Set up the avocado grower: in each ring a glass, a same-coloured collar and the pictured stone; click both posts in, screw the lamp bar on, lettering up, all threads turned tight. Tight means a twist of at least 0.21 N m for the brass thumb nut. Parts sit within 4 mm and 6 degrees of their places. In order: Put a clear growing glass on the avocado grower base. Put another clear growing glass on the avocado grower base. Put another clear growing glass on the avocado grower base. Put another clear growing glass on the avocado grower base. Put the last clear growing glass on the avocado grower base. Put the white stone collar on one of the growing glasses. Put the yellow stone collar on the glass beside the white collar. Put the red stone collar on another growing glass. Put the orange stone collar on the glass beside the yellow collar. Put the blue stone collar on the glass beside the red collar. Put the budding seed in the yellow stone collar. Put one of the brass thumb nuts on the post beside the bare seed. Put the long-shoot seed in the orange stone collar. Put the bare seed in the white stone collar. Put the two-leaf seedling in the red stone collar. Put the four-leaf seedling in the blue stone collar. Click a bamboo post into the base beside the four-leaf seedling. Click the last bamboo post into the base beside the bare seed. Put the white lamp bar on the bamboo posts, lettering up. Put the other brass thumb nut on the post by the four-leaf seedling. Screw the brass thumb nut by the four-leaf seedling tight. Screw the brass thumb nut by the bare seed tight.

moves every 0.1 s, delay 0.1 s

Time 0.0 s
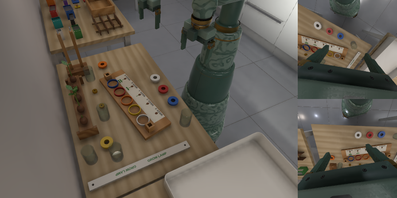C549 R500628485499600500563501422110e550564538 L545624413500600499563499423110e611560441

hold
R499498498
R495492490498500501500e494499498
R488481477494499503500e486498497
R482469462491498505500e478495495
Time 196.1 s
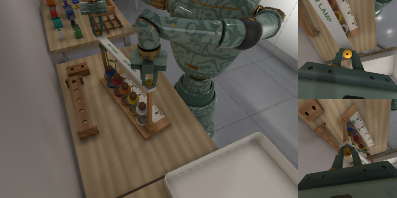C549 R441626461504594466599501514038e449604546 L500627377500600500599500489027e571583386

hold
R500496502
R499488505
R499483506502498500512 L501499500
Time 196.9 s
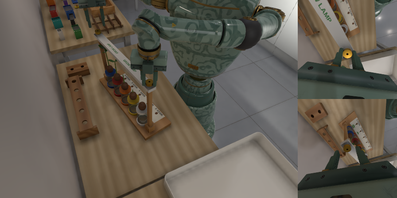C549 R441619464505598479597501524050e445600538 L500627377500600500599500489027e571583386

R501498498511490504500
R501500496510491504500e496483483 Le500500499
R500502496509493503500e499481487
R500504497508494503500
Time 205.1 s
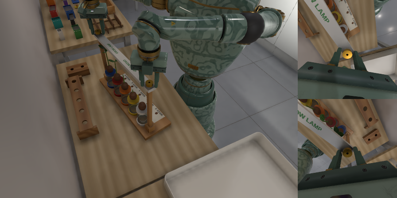C549 R441627462499600499400499503026e442600529 L500627377500600500599500484032e571580387

hold
hold
R501499501500504500500 L501500499500504500500
R501499501500521500490 L501500499500523500500
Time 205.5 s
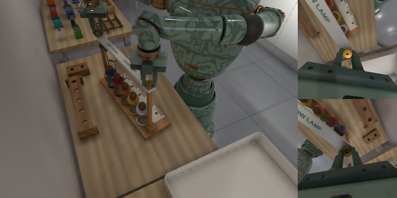C549 R441627462499600499400499503026e442600529 L500627377500600500599500484025e571580387

R501499501500540499500 L500500500500543500490
R501499501500550499500 L500500500500554500500
R501499501500553500500 L501500500500557500500
R501499501500553500500 L501500499500557500500
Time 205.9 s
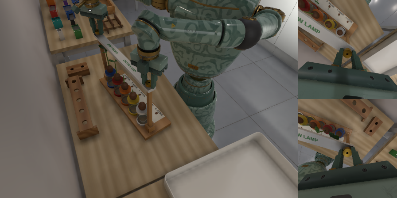C549 R441627462499600499417500556025e442599529 L500627377500600500572500431025e571585385

R501499501500553500500 L501500499500557500500
R501499501500552499500 L501500500500556500500
R501499501500552499500 L501500499500557500500
R501499501500552500500 L501500499500557500500
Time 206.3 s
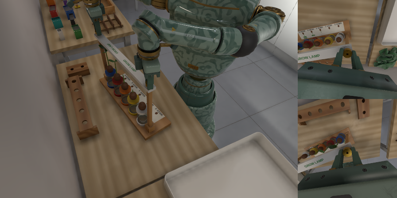C549 R441627462499600499488501599025e442598530 L500627377499600500488500401025e569591385

R501499501500552500500 L501500499500557500500
R501499501500552500500 L501500499499556500500
R501500501500553500500 L501500499499556500500
R501500501500553500500 L501500499500557500500e497505501
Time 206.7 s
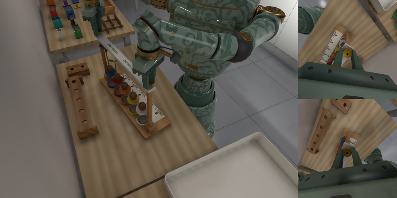C549 R441627462499600499551501586025e442597530 L500627377499600500426500433025e568596385

R501500501500552500500 L501500499500557500500
R501500501500552500500 L501500499499557500500e499501500
R501500501500553500500 L500500499499556500500e500499500
R501500502500553500500 L501500498500556500500e500498500
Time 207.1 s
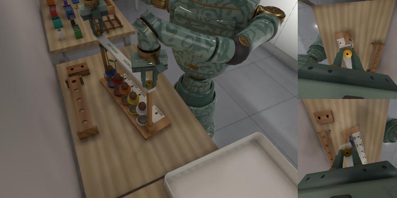C549 R441627462499600499596501528025e443596530 L500627377500600500400500508025e567597385

R501500502500552500500 L501500498500556500500e500499500
R501500501500552500500 L501500498499557500500e499501500
R501500501500552499500 L500500498499557500500e501499500
R501500501500553499500 L500500499500556500500
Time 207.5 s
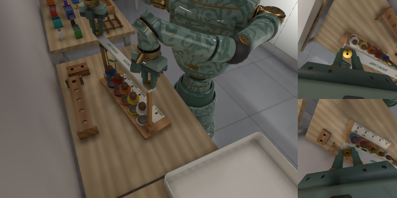C549 R441627462499600499589501455025e443595531 L500627377500600500437500578025e567597385

R501500501500553500500 L500500499500556501500e501501499
R501500501500552500500 L500500499500556501500e501500499
R501500501500552499500 L500500499500557501500
R501500501500552499500e502495503 L500500499500557500500
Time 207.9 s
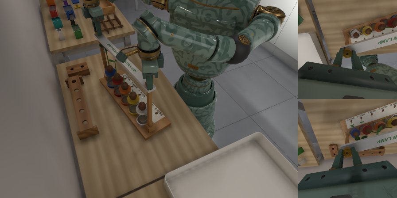C549 R441627462499600499534499406025e443594531 L500627377500600500513500599025e567598385

R502500501500549499512 L500500499500553500512
R502500501500532500500 L500500499500534500500
R501500501500513500500 L500500500500514501500
R500499500
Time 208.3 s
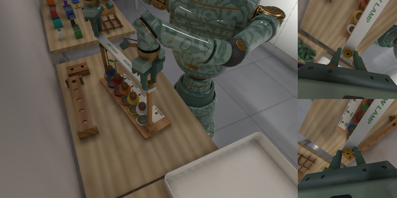C549 R442627462499600499478499402037e444593532 L500628376500600500567500574037e566601386

R500499500500496500500 L501499501500496500500
R500499500500478500500 L501499501500477500500
R500500501500460500500 L500499501500456500500
R501500501500450500500 L501500500500445500500
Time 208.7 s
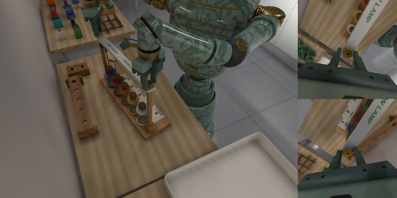C549 R441627462499600499498499400037e444593532 L500627377500600500551500586037e567599386

R501499501500448500500 L501499500500444500500
R501499500500448500500 L501499500500444500500
R500500500500448500500 L500499500500444500500
R500500500500448500500 L500499500500444500500
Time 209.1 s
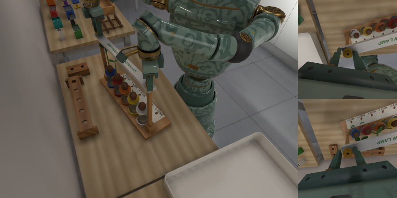C549 R441627462499600499573500432037e443595531 L500628377500600500463500593037e569593385

R500499500500448500500 L500499501500444501500
R501499501500448500500 L501499501500444501500
R501500501500447501500 L501500501500443500500
R501500500500448501500 L501499500500443500500
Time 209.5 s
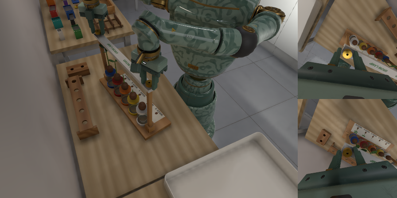C549 R442627462499600499600501501037e443596531 L500628377500600500407500536037e570587385

R500500500500448500500 L500499500500444500500
R500499500500448500500e501500500 L500499500500444500500
R500499501500448500500 L500499500500444500500
R501499501500448500500 L501499501500444500500
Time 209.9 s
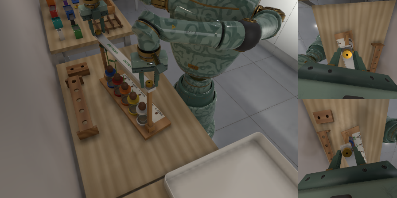C549 R441627462499600499572501569037e443597530 L500627377500600500410500457037e571582386

R501500501500448500500 L501499501500444500500e501493502
R501500500500448500500 L501500501500444500500e501497500
R500500500500448500500 L500500500500444500500e500501499
R500499500499448500500 L500499500500444500500e500500500
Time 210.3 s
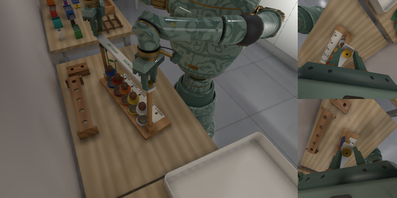C549 R441627462500600499506501600037e442598530 L500627377500600500469500405037e571580387

R501500500499448500500e501502501 L501500501500443500500e500500500
R501499500500448501500 L501499501500444500500e501499499
R501499501500448501500 L501500501500444500500e501500499
R500499501500448500500 L500500500500443500500e499501499
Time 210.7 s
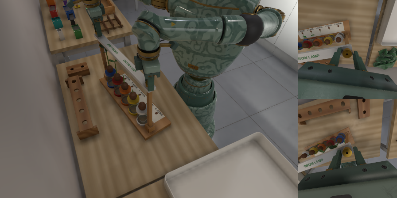C549 R442627462499600499436500577037e442598530 L500627377500600500548500412037e571580387

R500500501500448500500 L500500500500443500500e500500500
R500500500500448500500 L500499500500444500500e500499500
R501500500500451500500 L501499501500448500500e501500499
R501499500500469500500 L501499501500466500500
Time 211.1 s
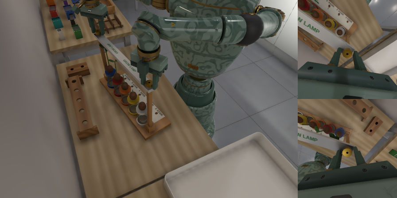C549 R441627462499600499402499522037e442600529 L500628377500600500593500464037e571580387

R501499500500488500500
L500499500
R500500501
hold
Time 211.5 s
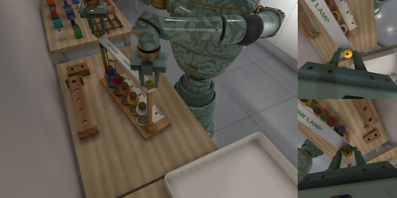C549 R442627462499600499400499503037e442600529 L500628377500600500599500484037e571580387

hold
R501499499
R500499499500500500482 L500500501500500500482
hold
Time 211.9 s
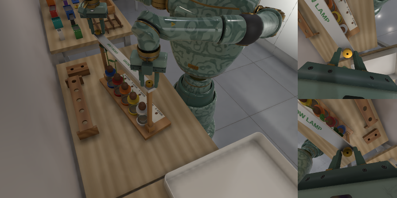C549 R441627462499600499400499503025e442600529 L500628377500600500599500484027e571580387

hold
hold
R501500500500504500491 L501499500500503501500
R501500500500521500500 L501499500500522501490
R501500500500540500500 L500499500500543500500
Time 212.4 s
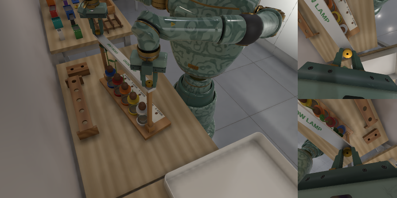C549 R441627462499600499400499508025e442600529 L500628377500600500598500479027e571581387

R501500501500550500500 L500499501500554500500
R501500501500552500500 L501499501500556500500
R501500500500552500500 L501499500500557500500
R501500500500552500500 L501499500500557500500
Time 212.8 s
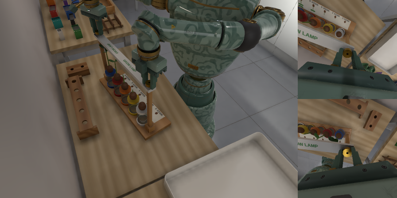C549 R441627462499600499436500577025e442599529 L500628377500600500547500412027e570587385

R501500501500552500500 L501499500500557500500
R501500501500552500500 L501499500500556500500
R501500501500552500500 L501499500500556500500
R501500500500552500500 L501499500500556500500
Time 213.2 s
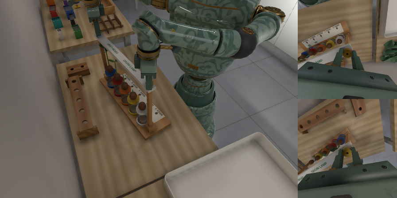C549 R441627462499600499497501600025e442598530 L500628377499600500478500402027e569592385

R501500500500553500500 L501499500500556500500
R501500500500552500500 L501499499500556500500
R501500501500552500500 L501499499500556500500e498507501
R501500500500552499500 L501499499500556500500e498502501
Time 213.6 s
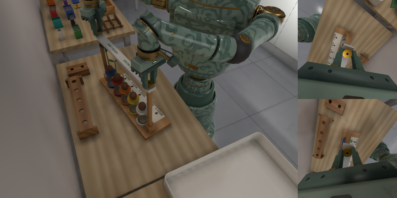C549 R441627462499600499573502568025e443597530 L500628377499600500409500458027e568597385

R501500500500552499500 L501499499499557500500e500500500
R501500500500552500500 L501499499499557500500e500499500
R501500500500553500500 L501499499499556500500e499500500
R501500500500552499500 L501500499500556500500e500499500
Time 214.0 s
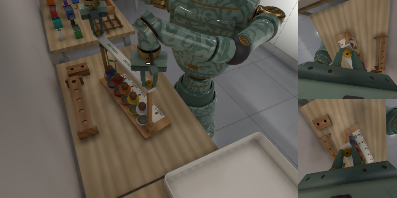C549 R441627462499600499600501509025e443596531 L500628377500600500404500528027e568597385

R501500500500552499500 L500500499500557500500e501497500
R501500500500552500500 L500500499500556500500
R501500500500552499500 L500500499500556500500e501499500
R501500500500552499500 L500500499500556500500
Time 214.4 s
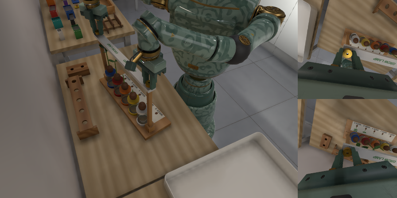C549 R441627462499600499573500431025e443595531 L500628377500600500464500593027e567597385

R501500500500552500500 L500500499500556500500e499501501
R501500500500552500500 L500500499500556500500e500502501
R501500500499552500500 L500500500500556500500
R501500500499549500512 L500500500500552500510
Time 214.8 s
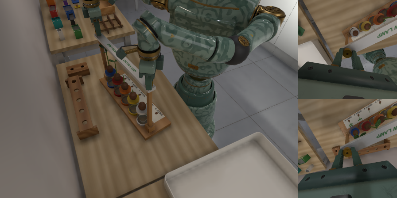C549 R441627462499600499515500401025e443593531 L500628377500600500534500594027e567599386

R501500500500531500500 L500500500500534500500
R500500500500512500500
R500500501 L500500501500502500500
R500500501499496500500 L500499501500496500500
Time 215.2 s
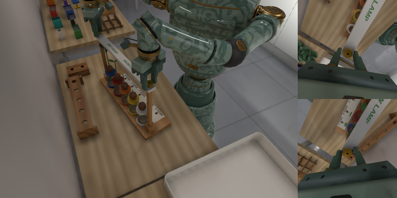C549 R441627462499600500478499402037e443593531 L500628376500600500568500573037e566601386

R501499501500479500500 L500499501500477500500
R501499500500460500500 L501499501500457501500
R500499500500450500500 L501500500500446501500
R500500500500448500500 L501499500500443500500
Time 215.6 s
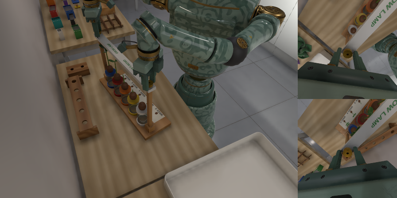C549 R441627462499600499516499401037e443594531 L500628377500600500533501594037e568597385

R500500500500448500500e500501500 L500499501500443500500
R501500501500448500500 L500499501500444500500
R501499500500448500500 L501499500500444500500
R501499500500448500500 L501499500500444501500
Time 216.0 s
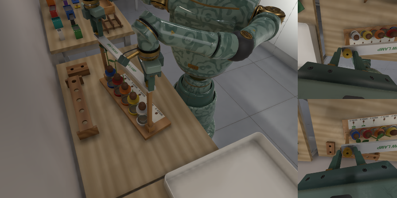C549 R441627462499600499579500439037e443595531 L500628377500600500453500588037e569591385

R500499500500448500500 L501499500500444501500
R500499501500448500500 L500500501500444500500
R500500501500448501500 L500499501500444500500e502483504
R501500500500448500500 L500499501500444500500
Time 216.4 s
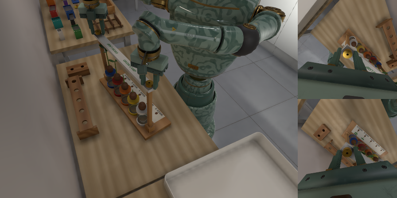C549 R441627462499600499599501510037e443596530 L500628377500600500404500527037e571585385

R501499500500448500500 L501499500500444500500
R501499500500448500500e501500501 L501499500500444500500
R500500501499448500500 L501499500500444500500e501492502
R500499501499448500500 L501499501500444500500e500498500
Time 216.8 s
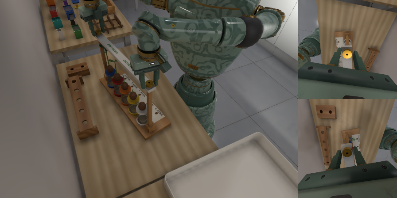C549 R441627462499600499566501575037e443597530 L500628377500600500414500448037e571580387

R500500500500448501500 L500500501500443500500e500500500
R500500500500448501500 L500500500500444500500e499500500
R501499500500448500500 L500499500500444500500e500500500
R501499501500448500500 L501499501500444500500e501500499
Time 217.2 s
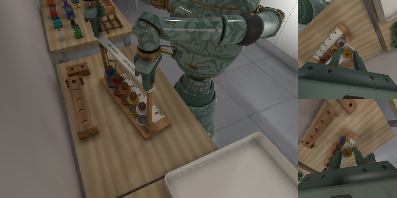C549 R441627462499600499496501600037e442598530 L500628377500600500479500402037e571580387

R501499500500448500500 L501500501500444500500e500500499
R501500500500448500500 L501500501500443500500e501500499
R500500500500448500500 L500500500500443500500e500500500
R500500501500447500500 L500499500500443500500e501499500
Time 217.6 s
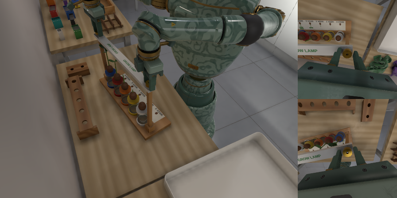C549 R441627462499600499423500563037e442599529 L500628377500600500565500424037e571580387

R500499501499448500500 L500499501500444500500e500500500
R501499500499451500500 L501499501500448500500
R501500500500469500500 L501500500500466500500
R500500500500488500500
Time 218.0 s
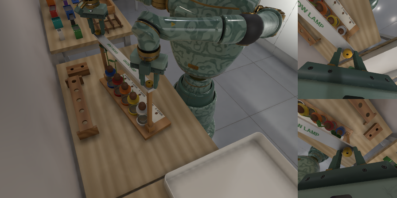C549 R441627462500600499400500504037e442600529 L500628377500600500599500483037e571579388

L500500500500498500500
R501499501
hold
hold
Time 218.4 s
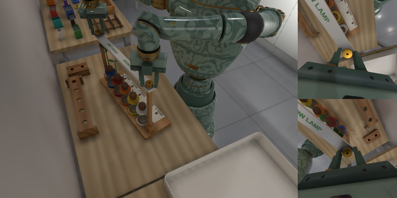C549 R441627462500600499400500503037e442600529 L500628377500600500599500485037e571579388

L501499501
R500499501500500501482 L500499501500500500482
hold
R501499501500500500500
hold
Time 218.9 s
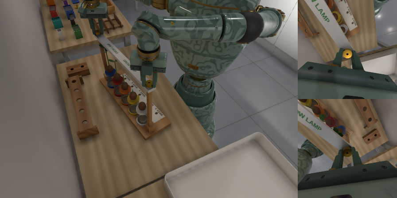C549 R441627462499600499400499503026e442600529 L500628377500600500599500485026e571579388

R501499500500503500500 L501499500500504501500
R501499500500521500500 L501499500500523501500
R501499500500540500490 L500499500500543500490
R501499500500550500500 L500499500500554500500
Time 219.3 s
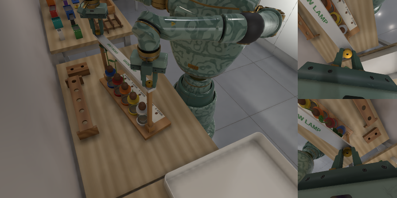C549 R441627462499600499403499523026e442600529 L500628377500600500593500463025e571581387

R501499501500552500500 L500499501500556500500
R500500501500552499500 L500499500500556500500
R500500501500552499500 L501499500500556500500
R501500500500552500500 L501499500500556500500
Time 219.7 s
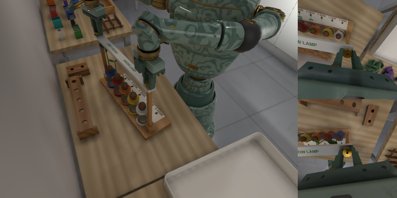C549 R441627462499600499444500583025e442599530 L500628377500600500538500408025e570587385

R501500500500552500500 L500499500500556500500
R500500501500552500500 L500499500500557500500
R500500501500553500500 L500499500500557500500
R500500501500553500500 L500499500500556500500
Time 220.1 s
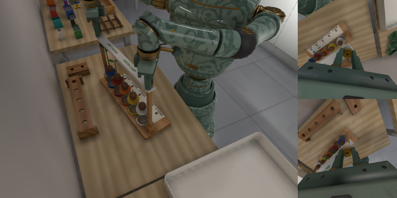C549 R441627462499600499515501599025e442598530 L500628377500600500459500409025e569593385

R500500501500552500500 L501499500500556500500
R500500501500552500500 L501499500500556500500
R501500501500552500500 L501499500500557500500e497507501
R501500501500552500500 L500499500500557500500e499501501
